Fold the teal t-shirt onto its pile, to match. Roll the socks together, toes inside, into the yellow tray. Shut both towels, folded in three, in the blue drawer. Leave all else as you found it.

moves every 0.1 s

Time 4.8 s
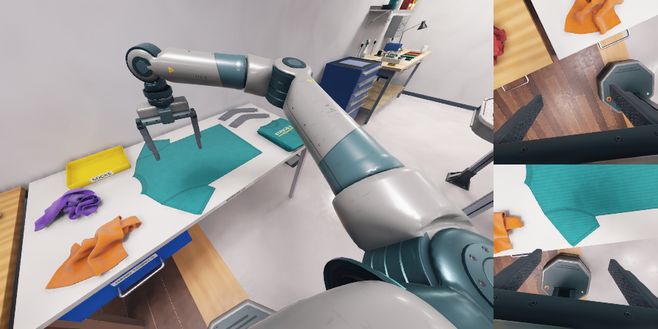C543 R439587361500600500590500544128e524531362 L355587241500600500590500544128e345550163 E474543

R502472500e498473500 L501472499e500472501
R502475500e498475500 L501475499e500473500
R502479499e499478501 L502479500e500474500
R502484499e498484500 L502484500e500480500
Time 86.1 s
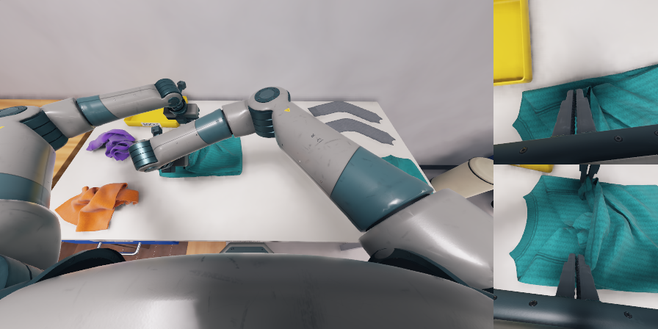C557 R431644348500586550600500501004e512566333 L431645398500594535600500501004e370568317 E500557

hold
R501500498 L501500500
R502502497 L502502502
R502505495 L502505505
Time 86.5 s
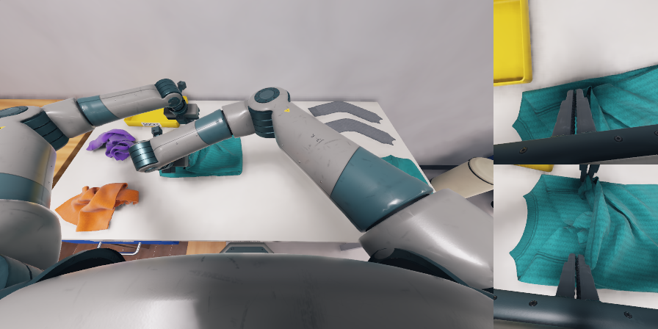C557 R431645347500586550600500501004e512566333 L431645399500594535600500501004e370568317 E500557

R501507494 L501507506
R501507494 L500507506
R500506495 L500505505
R501503496
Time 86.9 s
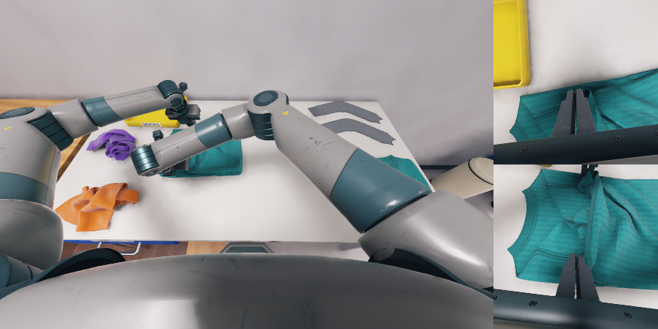C557 R431647346500586550600500501004e511568332 L431648401500594535600500501004e372569318 E500557

hold
hold
R501499499
R501499499499500501500
hold
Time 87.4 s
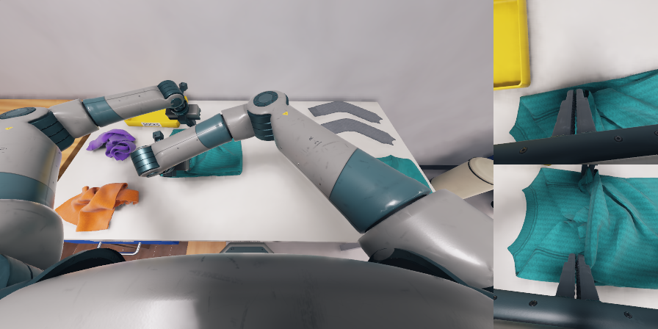C557 R432647345500587550600500501004e511568332 L431648401500594535600500501004e372570318 E500557

L501499499
R501499499500500500500
hold
hold
L502499499
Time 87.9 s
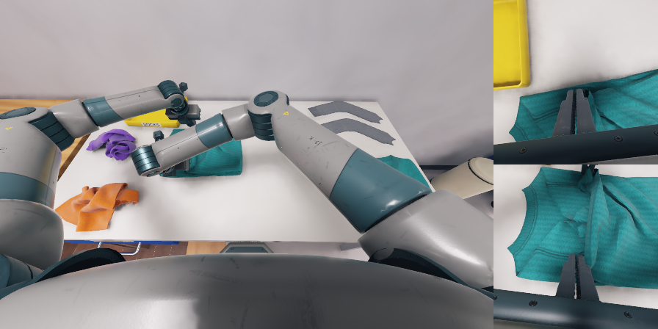C557 R432648345500587550600500501004e512568332 L431648401500594535600500501004e372570318 E500557

hold
hold
hold
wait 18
R503499499 L503499499 B500502500
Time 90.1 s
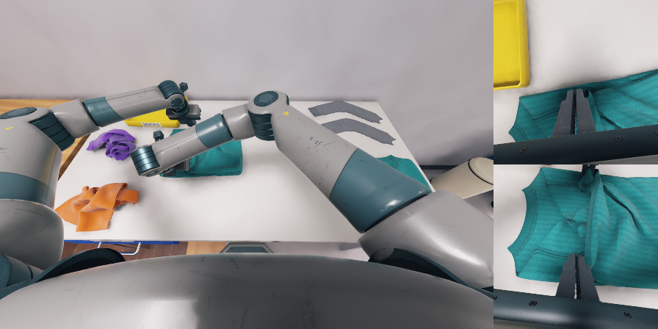C557 R432648345500587550600500501004e512568332 L431648401500594535600500501004e372570318 E500557

R505499499 L505499499 B500504500
R508499499 L508499499 B500506500
R511499499 L511499499 B500509500
R514499500 L515499499 B500511500
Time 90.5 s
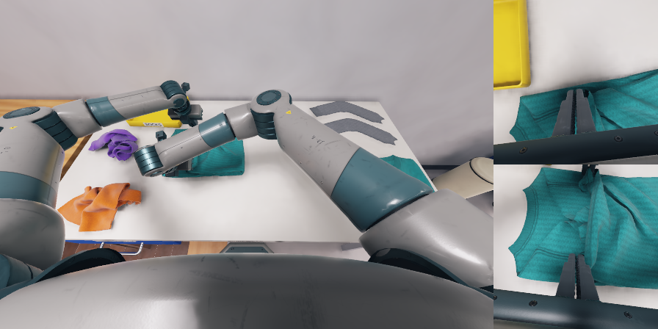C557 R434647345499587550600500501004e514568333 L434648401500594535600500501004e374570319 E500557

R516499499 L517499499 B500513499
R519499499 L518499499 B500514500
R521499499 L520499499 B500515500
R521499499 L521499499 B500515500
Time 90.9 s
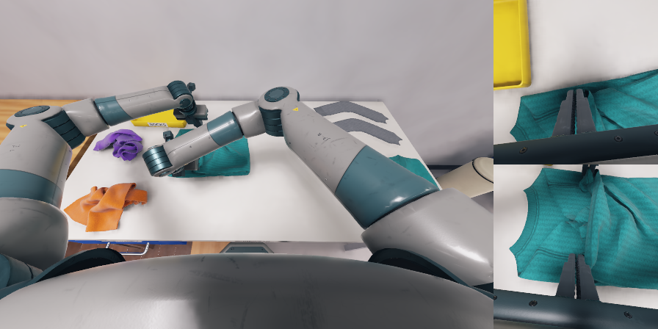C557 R440647345499587550600500501004e519567335 L440648401500594535600500501004e377571321 E500557

R521499499 L521499499 B500515499
R520499499 L520498500 B500514500
R519499499 L519498500 B500513500
R518499499 L517498500e513498509 B500512500
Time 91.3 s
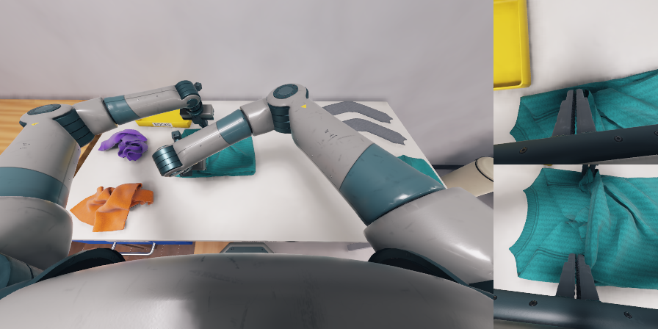C557 R446647346499587550600500501004e524567337 L446648401500594535600500501004e381572324 E500557

R515499499 L516499499e512499508 B500510500
R513499499 L513499499 B500507500
R510499499 L509499498 B500505500
L506498499
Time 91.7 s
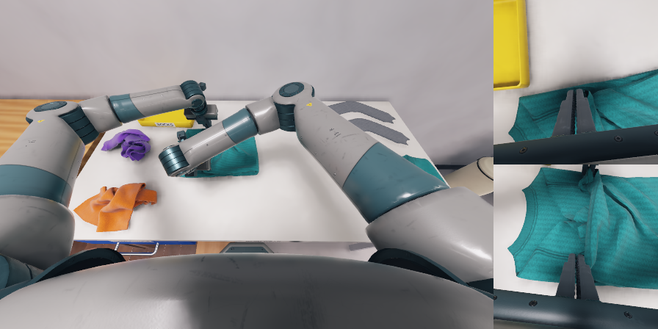C557 R450647345499587550600500501004e527567339 L449648401500594535600500501004e384571326 E500557

hold
L502499499
hold
hold
hold
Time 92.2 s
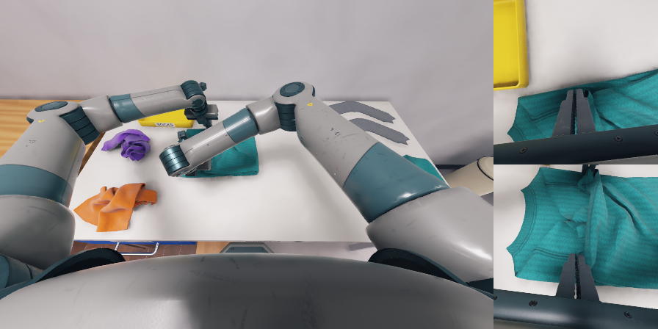C557 R450647346500587550600500501004e528566339 L450648401500594535600500501004e384571326 E500557

hold
hold
R506493498 L505493499
R511487498 L510487500
R518478497 L518477500
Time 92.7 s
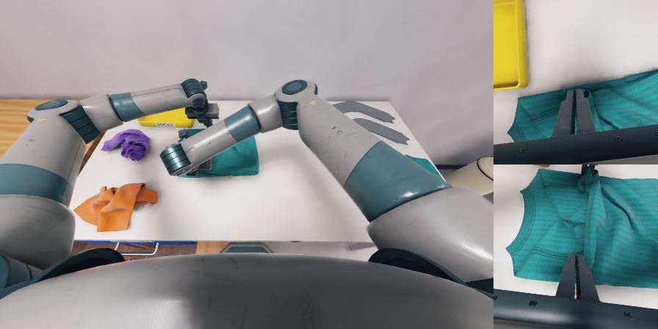C557 R452645345500587550600500501004e529565339 L451646401500594535600500501004e384571326 E500557

R523472496 L523471501
R526468495 L527467501
R528466496 L528466500
R529466496 L529466500
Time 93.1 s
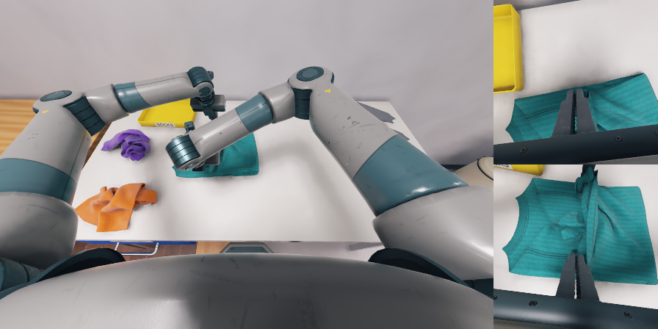C557 R460635344499587550600500501004e536559342 L460636402500594535600500501004e389567330 E500557

R529466497 L528465500e522482514
R530467496 L529466500
R529466497 L529466500
R531467497 L531468499
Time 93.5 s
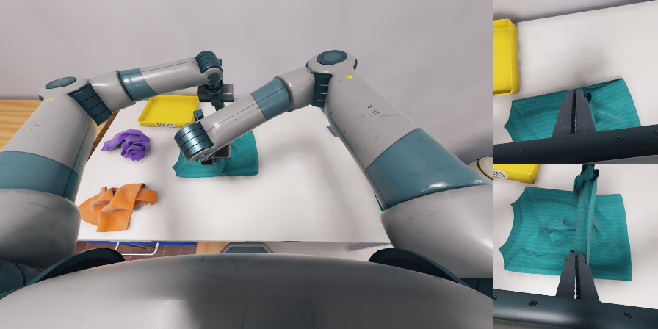C557 R469625344499587550600500501004e544551344 L469625402500594535600500501004e395561334 E500557

R532467498 L532468499
R533468498 L533469499
R533468499 L533469499
R532468500 L532469499
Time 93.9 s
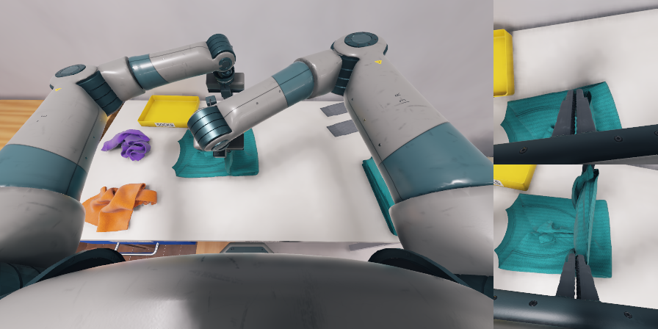C557 R479614344499587550600500501004e554544345 L479615402500594535600500501004e403556338 E500557

R530467500 L530469499e529482510
R527465499e531480497 L528467499500500500500e527480507
R525463499 L524466498
R522458499 L521461498
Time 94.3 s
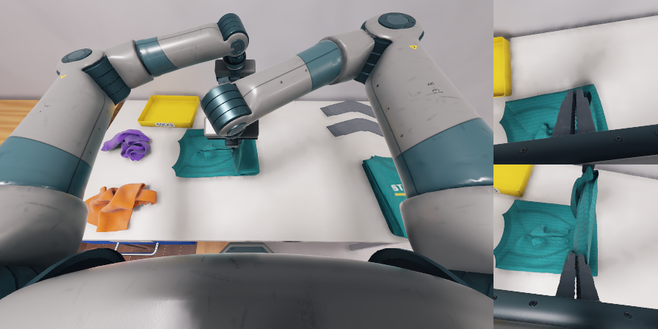C557 R488603344499587550600501501004e564536344 L488605402500594534600500501004e411550341 E500557

R520454499e525460492 L519458498
R515457499e520453490 L515460499
R511465499e514460490 L511468499
R502481499e504477494 L502483499
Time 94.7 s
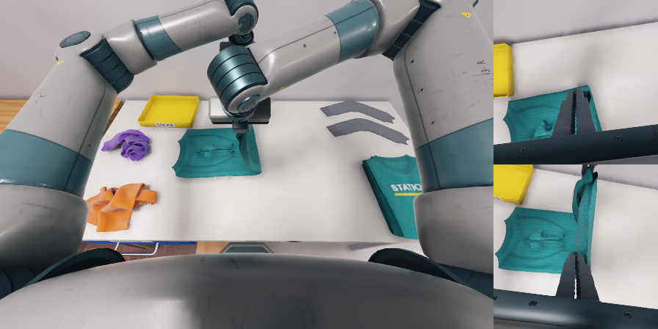C557 R493591344499587550600500501004e570523342 L492594402500594534600500501004e417543342 E500557

R492497499 L492498499
R481513499 L481513499
R471523499 L472523499
R464531499 L464531499
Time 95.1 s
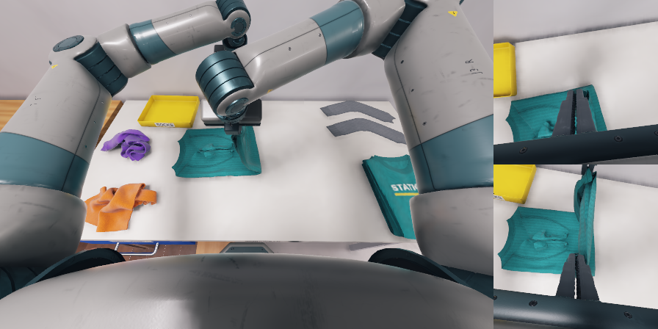C557 R487594344500587550600500501004e565522342 L486597402500594535600500501004e412544341 E500557

R460534498 L461534498
R460535498 L460535498e465519489
R462535498 L461535499
R465533498 L464533499
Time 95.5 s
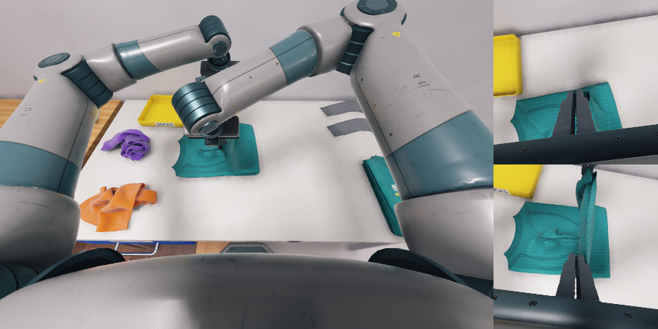C557 R474605344500587550600500501004e552530344 L474608402500594535600500501004e401550337 E500557

R467531498 L467532498
R469530499 L469530498
R470530499 L469530499
R470530499 L469531499
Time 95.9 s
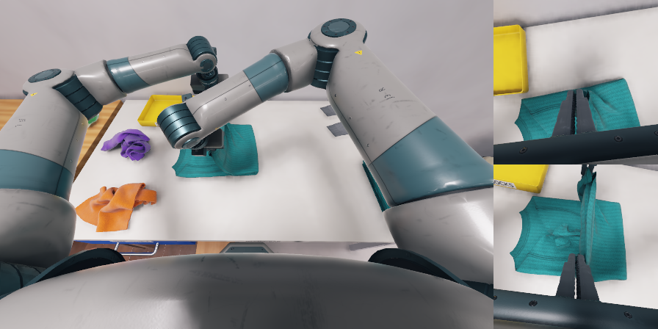C557 R464616344500587550600500501004e540538343 L463619402500594534600500501004e392556333 E500557

R470530498 L469530499
R470529499 L470530499
R470529499e474531494 L471529498e488513492
R470529499e475532493 L472528499
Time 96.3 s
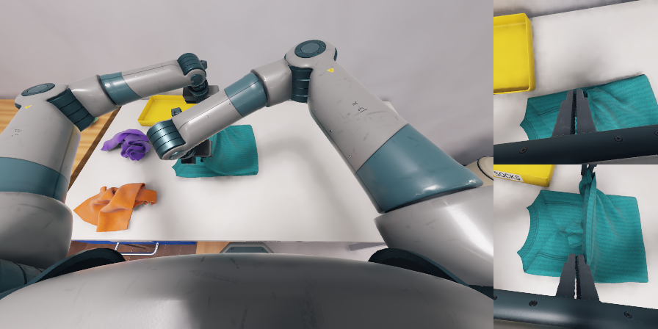C557 R454626344500587550600500501004e531546342 L453629402500594534600500501004e386562329 E500557

R471530498e473531491 L473527499
R470530498e473526490 L473526499
R470530499e473524489 L474525499
R470530499e474525488 L474525499
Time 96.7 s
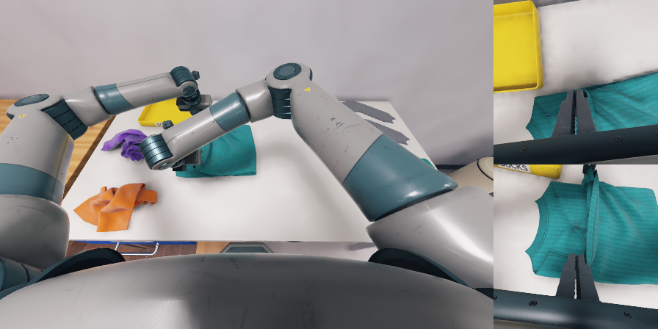C557 R444637343500587550600499501004e522555338 L444639402500594534600500501004e380566325 E500557

R471529499e474524487 L476524499
R475524499 L479519499
R481519499 L485515498
R488511498 L491508499
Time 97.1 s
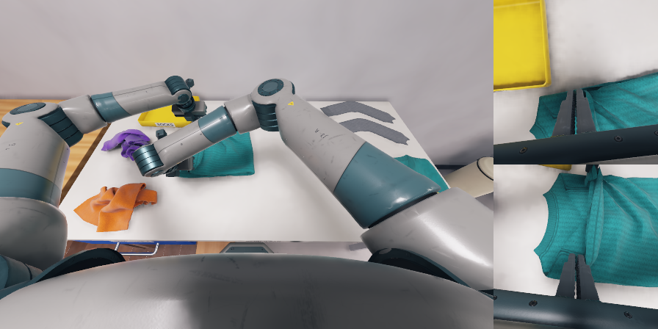C557 R436645343500587550600500501004e514562334 L438645402500594534600500501004e376569321 E500557

hold
L499500499500500501500
hold
hold
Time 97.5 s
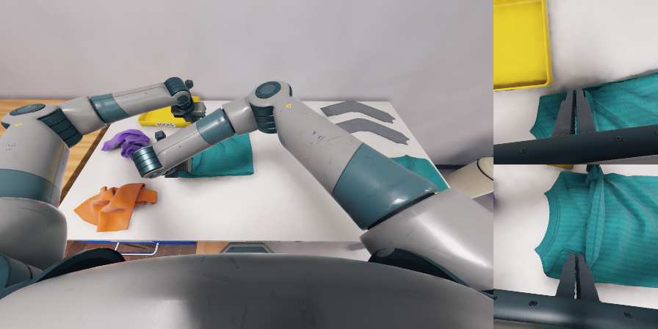C557 R434646343500587550600500501004e512563334 L437646402500594534600500501004e376570321 E500557

L501499499
R501499499500500500536 L501499499500500500536
hold
hold
hold
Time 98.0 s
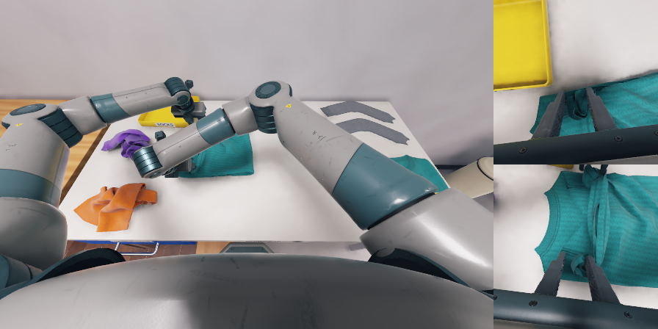C557 R435646343500587550600500501040e513563334 L437646402500594534600500501040e376570321 E500557

hold
hold
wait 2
R502487499 L502487499
R504476499501500500504 L503476499500500500504
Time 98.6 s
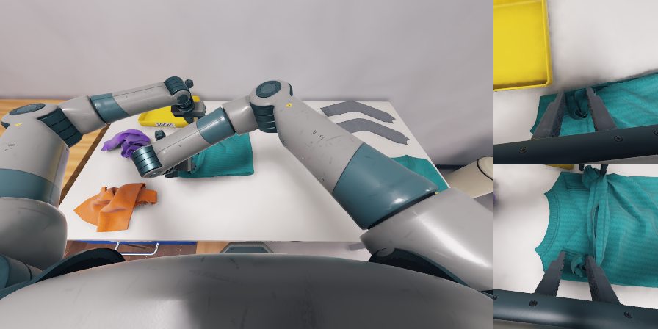C557 R435644343500587550600500501043e513563334 L437645402500594534600500501040e376569321 E500557

R508466500501500501500 L507465499
R514463500501499501500 L513463499500499501500
R526468500500498502500 L523468498500498502500
R538475501500497502500 L533475497500497503500
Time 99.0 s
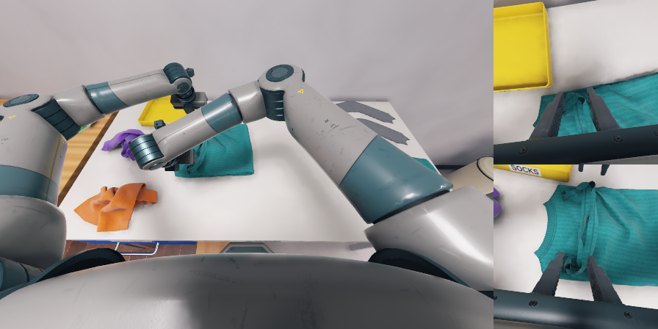C557 R440633344498586550600501502044e518555337 L442634402498594534600501502044e377565323 E500557

R551482503500497503500 L544482496500497503500e534492523
R560486503500496503500 L552486495500497503500e539493524
R566490503500496503500 L556489494500496503500
R568492503499496502500 L558492493500496503500
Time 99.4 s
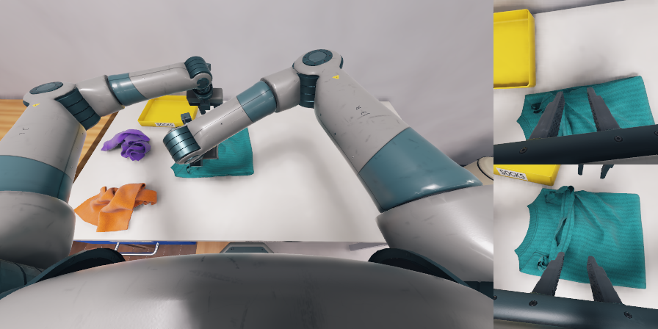C557 R459629345492586550600505507044e536551343 L457630401494594534600504506044e388562331 E500557

R566497503498496502500 L557496493498496503500
R562500503497497502504 L554499494497497503504
R559506503497497502500 L552505494495497503500
R556512503496497502500 L551511494494497503500e558503516
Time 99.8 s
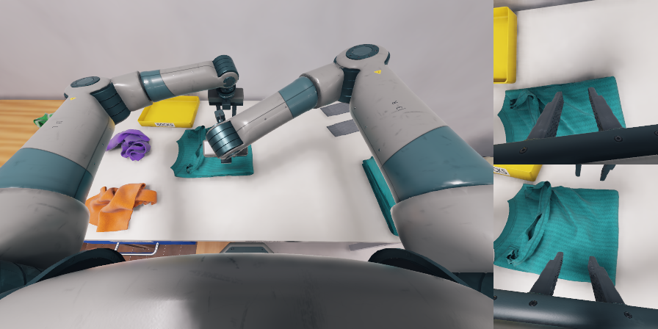C557 R479630347488587547599508511048e560549345 L475630399489595530599508510048e405563338 E500557

R556519504495497502500 L550519494493498502500
R554522504495497502504 L549523495492498502504
R546522504496497502500 L542523496493498502500
R536519502497498501500 L533519496495498502500
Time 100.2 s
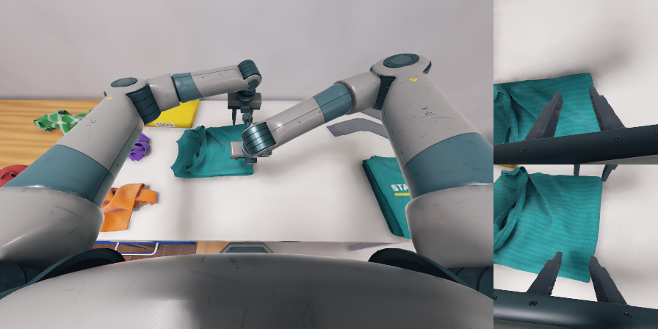C557 R495637348484589542598511514052e581552342 L490637398486597521599512512052e423565341 E500557

R522512501 L520512497
R510506500
hold
R500500499 L499500499500500499500
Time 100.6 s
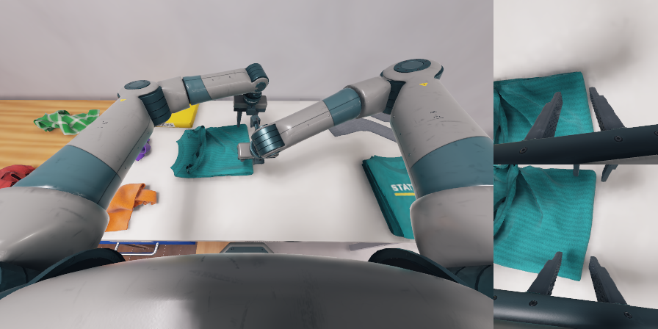C557 R499639349484590541598511514052e588554340 L493640398485597520598513512052e430567342 E500557

hold
hold
hold
hold
R498499499 L498499499
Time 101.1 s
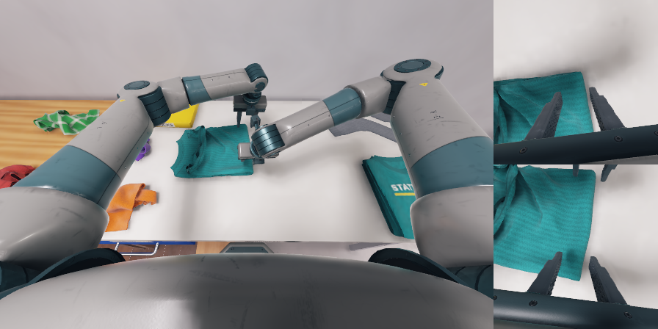C557 R499639349484590541598511514052e588554340 L493640398486597519599512512052e430567342 E500557

hold
hold
hold
hold
R500503499 L500502499
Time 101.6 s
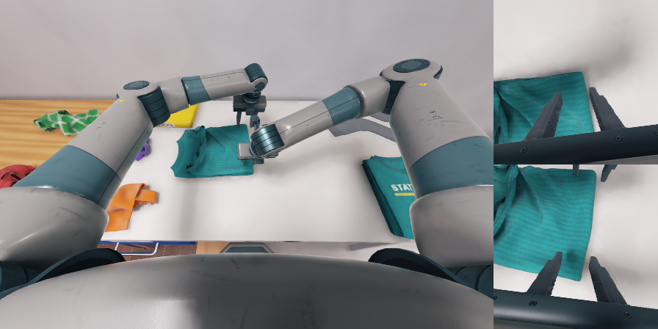C557 R499639349484590541598511514052e588554340 L493640398486597519599512512052e429567342 E500557

R499508499 L499507499
R499514499499500500500 L499514499
R499519499 L499519499
R499522499 L499522499
